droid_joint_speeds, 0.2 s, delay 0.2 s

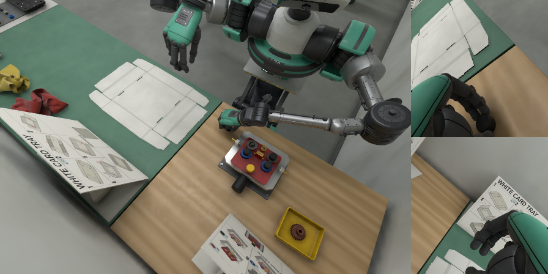R joints 119 52 -65 109 83 -104 55, 468 -179 359, 0 0 -100, 100 -1 0, 23, tips 15 28 124, 24 66 126, 6 66 125, -10 40 66, -21 39 60. L joints 104 34 -107 113 103 -40 -24, 379 -48 18, 0 0 -100, 8 100 0, 20, tips 15 -27 125, 24 -62 126, 6 -62 125, -10 -40 65, -21 -39 59. Torso joints 219. Base. Camera 842 97 766, -43 -24 -87, -53 85 3

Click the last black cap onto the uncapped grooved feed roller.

[0.03, -0.01, 0.01, -0.02, 0.01, -0.02, 0.00, 0.76, 0.000, 0.000, 0.000, 0.000, 0.000, 0.000, 0.000, 0.000, 0.000, 0.000, 0.000, 0.000, 0.000, 0.000, 0.000, 0.27, 0.05, 0.15, 0.09, 0.26, -0.19, 0.05, 0.95, 0.003, -0.009, -0.001, -0.001, 0.008, -0.001, 0.000, 0.008, -0.005, 0.000, -0.003, -0.009, 0.000, 0.000, 0.000, -0.010, 0.000, 0.000, 0.00]
